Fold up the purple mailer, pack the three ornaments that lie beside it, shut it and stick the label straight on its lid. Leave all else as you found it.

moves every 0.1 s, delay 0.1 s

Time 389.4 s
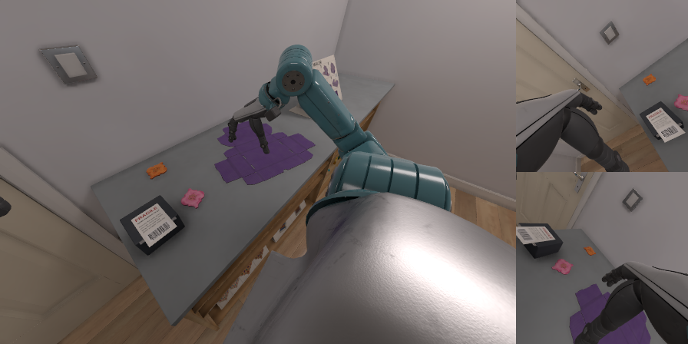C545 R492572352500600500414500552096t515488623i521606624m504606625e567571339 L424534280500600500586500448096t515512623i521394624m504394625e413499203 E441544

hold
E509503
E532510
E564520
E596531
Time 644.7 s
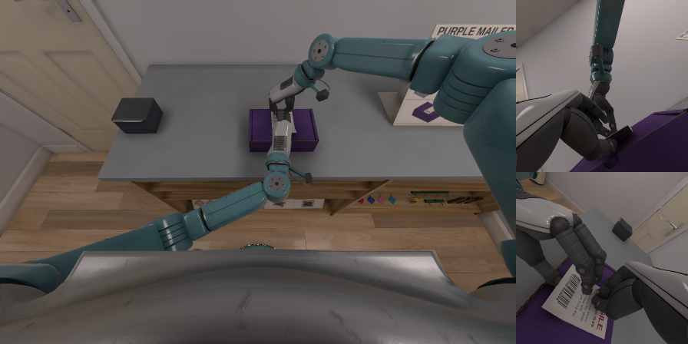C563 R519610359510600499402510517000t512543622i521545623m503547623e579539304 L520605345516552584507584446032t515480623i521433625m504433625e447603261 E500563

L501500493t501501500
L501500491t501500500
L501499490t501500500
L501499490t501499500
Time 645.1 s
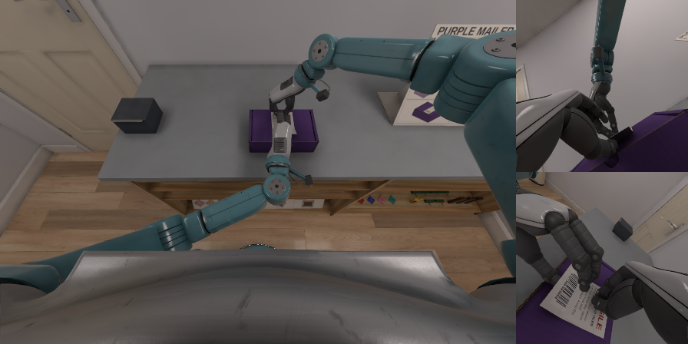C563 R519610359510599499402510517000t512544622i521545623m503547623e579539304 L520605343515552584507584447032t515480624i521433625m504433625e447604260 E500563

L502499490499500500500t501498500
R503511500 L502499488t501497500
L502499486
L500499486t500497500
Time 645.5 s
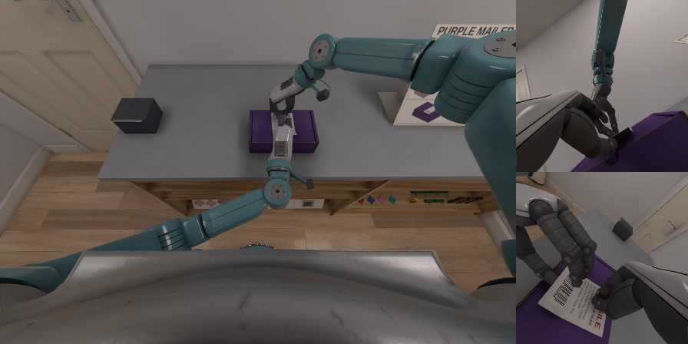C563 R519610359510599499402510517000t512544622i521545623m503547623e579538305 L520605339515552584507584447030t516478624i521433625m504433625e447604258 E500563

L499501492t500497500
Lt499497500
L500501500
hold
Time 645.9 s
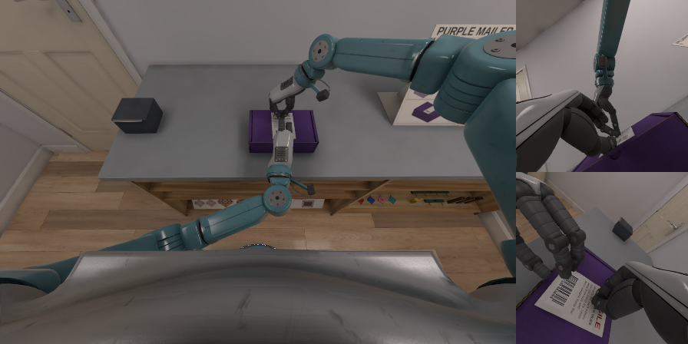C563 R519610359510599499402510517000t512544622i521545623m503547623e579539305 L520605335515553584507584446026t515474624i521433625m504433625e446606255 E500563

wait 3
L500501502
L501502503
hold
L500501502
hold
hold
L489495501
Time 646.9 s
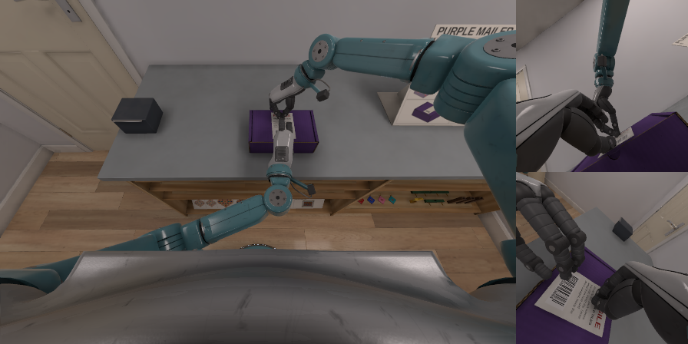C563 R519610359510599499402510517000t512544622i521545623m503547623e579539305 L520605336515553584507584446026t515474624i521433625m504433625e446605256 E500563

L477490501e478501500
L469487503e471501501
R503511499 L467487505e470500501
R503510491 L462487508
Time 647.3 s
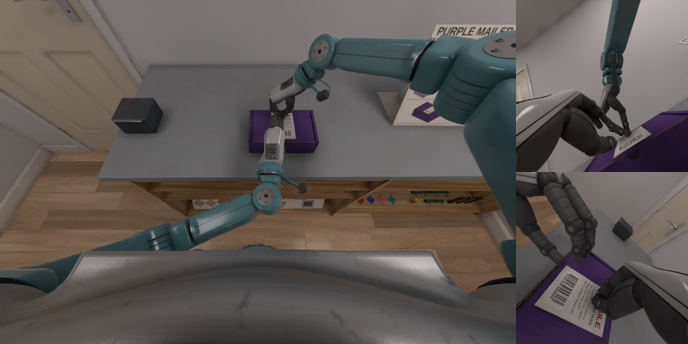C563 R519610359510599499402510517000t512544622i521545623m503547623e579539305 L512601336515553584507584446026t515474624i521433625m504433625e439606256 E500563

R502508481 L456486511
R502507474e516491495 L454486511
R501505472498500500500 L454486511
R501504473498501500500t507525488 L454486512
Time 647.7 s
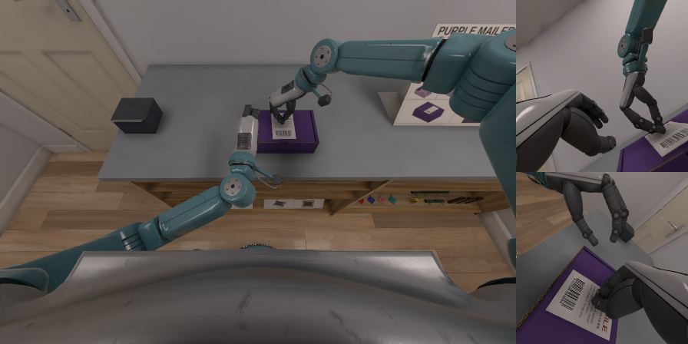C564 R519610353510599500402510517000t512545622i521544623m503548624e584536303 L495595339515553583507584446026t515474624i521433625m504433625e423604255 E500563

R501502477 L457486511
R501501488 L473491507
R500501502 L490497503
R501501518 L499500501
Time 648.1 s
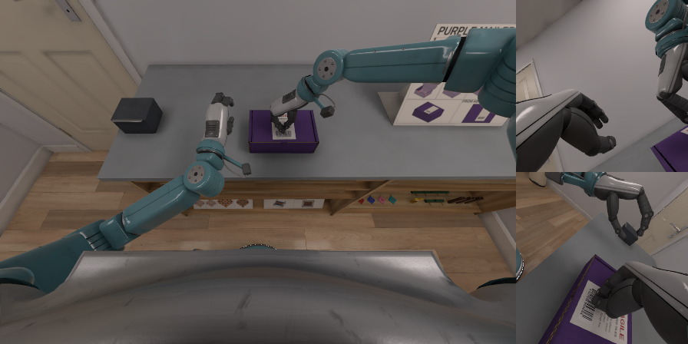C564 R519610345510599498402510518000t512546622i521545623m503548624e588532301 L478590343515553584507584446026t515474624i521433625m504433625e409600255 E500563

R501501528 L500501500
R500502529
R500502526t506521490i498487494
R501502525t504514494i499493497m501496499e479507506
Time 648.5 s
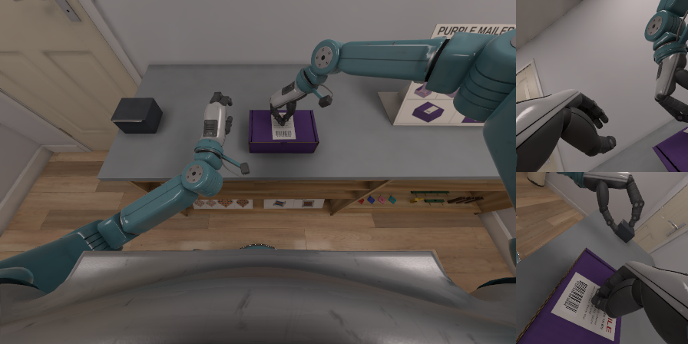C564 R519610354510599498402510518000t512546622i521545623m503548624e583537303 L478590343515553584507584446026t515474624i521433625m504433625e409599255 E500563

R501502523t503506497i500497499m501499500
R501502515t502498500i501502501m500503502
R500503506t501498500i501503501
Rt501499500
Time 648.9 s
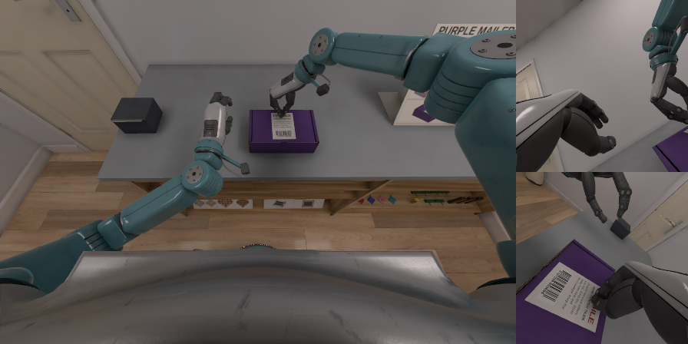C564 R519609362510599497402510518000t513543623i522547624m503549624e576539305 L478590343515553584507584446026t515474624i521433625m504433625e409599255 E500563

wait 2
Rm499503502
Ri501504501
Rt501500499 L500500500
hold
Rt500500499
hold
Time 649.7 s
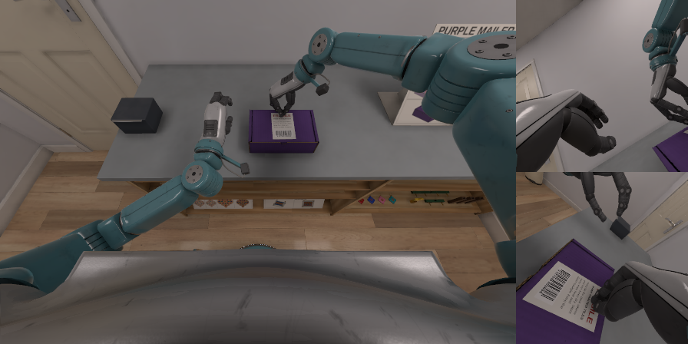C563 R519609363510599498402510518000t513540622i522546624m503548624e575539305 L478589343515553584507584446026t515474624i521433625m504433625e409599255 E500563

L500501500
hold
R501495500t500499500i502507502m499506502
R502482500t500489501i503515504m499514503
R509473497501502501500t501479501i502527503m498524502
R522473491502505504500t501479501i502527502m500523501
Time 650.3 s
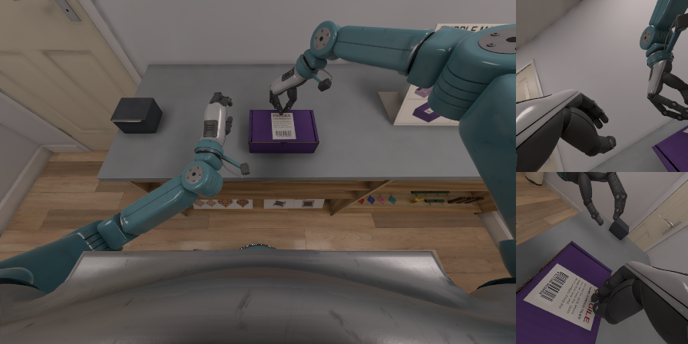C564 R520606362510599498402510518000t512538622i523550625m502554626e576537305 L478590343515553584507584446026t515474624i521433625m504433625e409599254 E500563

R535478485503507507500i500518498m501514499e553484480 L500500500
R544483481503508509500t501494500i498509498m502506499e560489471
R548487478503509510500i497502498e560495464
R549489478503510511500t501500501m501500500e556500459
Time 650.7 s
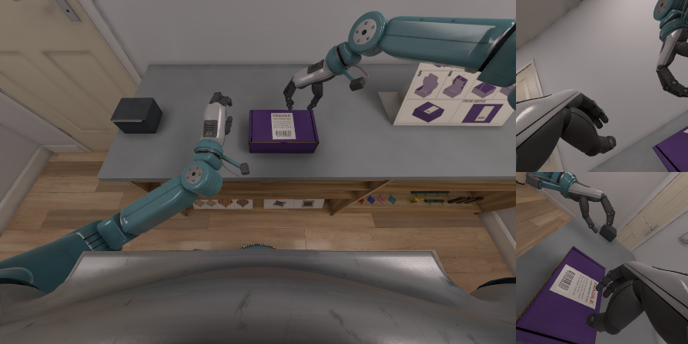C564 R532597357502600502404501527043t513517623i524576626m503576626e596531297 L478590343515553584507584446026t515474624i521433625m504433625e409599255 E500563

R549489478503510510500e551502454
R549489478503510510500e545505452
R549489478503510510500t501501500e538507452
R549489479503510510500i499499500m500500499e533507449
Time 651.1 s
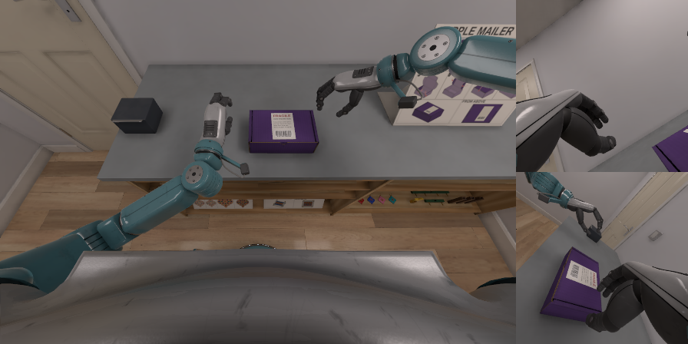C564 R555591347486599509411483542044t514517624i522576625m504576626e618532278 L478590343515553584507584446026t515474624i521433625m504433625e409599255 E500563

R538491483502507508500t501501500
R519497491501503504500
hold
hold
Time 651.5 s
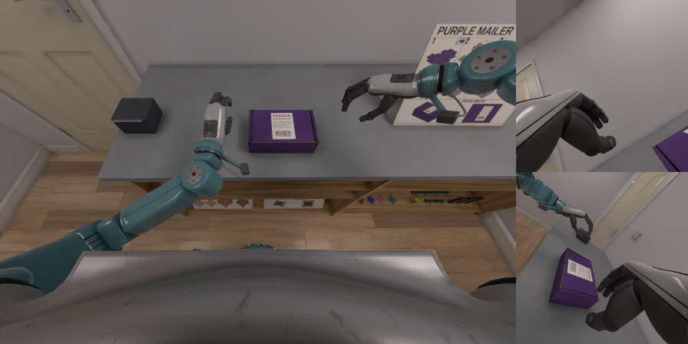C564 R567588341478597514417474549042t515518624i521575625m504576625e628534262 L478590343515553584507584446026t515474624i521433625m504433625e409599255 E500563

hold
hold
hold
hold
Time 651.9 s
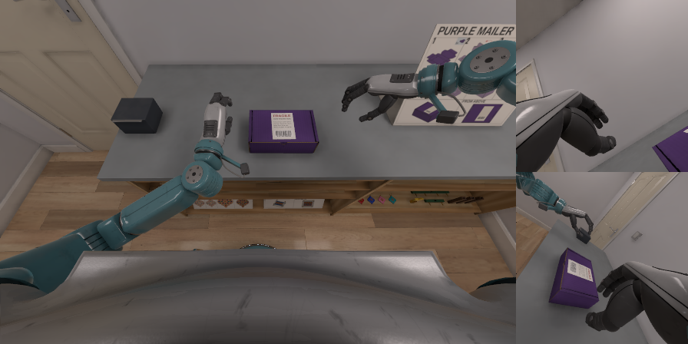C564 R567589342478597513417474549042t515518624i521575625m504576625e628534262 L478590343515553584507584446026t515474624i521433625m504433625e409599255 E500563

hold
hold
hold
hold
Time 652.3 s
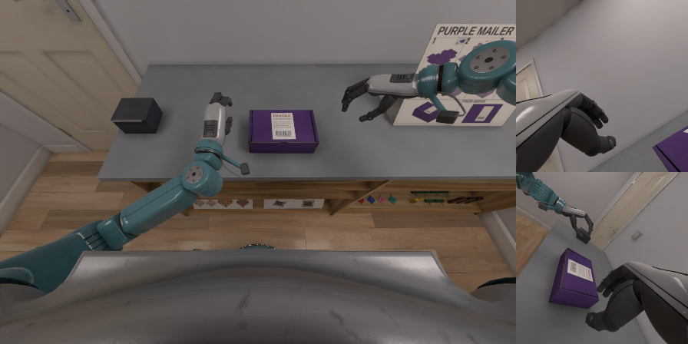C564 R567589342478597513417474549042t515518624i521575625m504576625e628534262 L478590343515553584507584446026t515474624i521433625m504433625e409599255 E500563

done
